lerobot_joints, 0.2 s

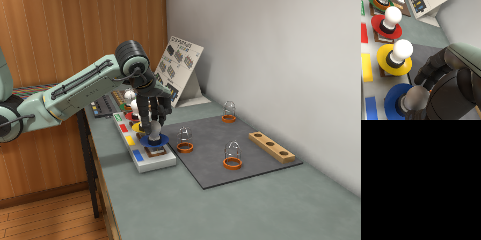R joints 1 -1 119 32 -96 -52, 478 109 127, 1 0 -100, 50 87 1, 47, tips 20 23 149, 31 89 150, 8 89 150, -14 48 79. Torso joints 722. Base. Camera 419 -762 512, 15 91 -39, 98 -17 -3
{"j1.pos": 1.2, "j2.pos": -1.0, "j3.pos": 118.9, "j4.pos": 32.0, "j5.pos": -96.1, "j6.pos": -51.5, "grip.pos": 41, "thumb_x.pos": 19.6, "thumb_y.pos": 22.9, "thumb_z.pos": 148.5, "index_x.pos": 30.9, "index_y.pos": 89.5, "index_z.pos": 149.9, "middle_x.pos": 8.1, "middle_y.pos": 89.5, "middle_z.pos": 149.9, "ring_x.pos": -13.5, "ring_y.pos": 48.3, "ring_z.pos": 79.5, "t1.pos": 722.4, "forward.pos": 0.0, "left.pos": 0.0, "turn_left.pos": 0.0}

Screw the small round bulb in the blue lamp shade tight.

{"j1.pos": 2.5, "j2.pos": 4.3, "j3.pos": 112.8, "j4.pos": 38.1, "j5.pos": -105.4, "j6.pos": -65.3, "grip.pos": 33, "thumb_x.pos": 19.6, "thumb_y.pos": 27.9, "thumb_z.pos": 148.5, "index_x.pos": 30.9, "index_y.pos": 84.3, "index_z.pos": 149.9, "middle_x.pos": 8.1, "middle_y.pos": 84.2, "middle_z.pos": 149.9, "ring_x.pos": -13.6, "ring_y.pos": 48.5, "ring_z.pos": 79.1, "t1.pos": 722.4, "forward.pos": 0.0, "left.pos": -0.1, "turn_left.pos": 0.0}
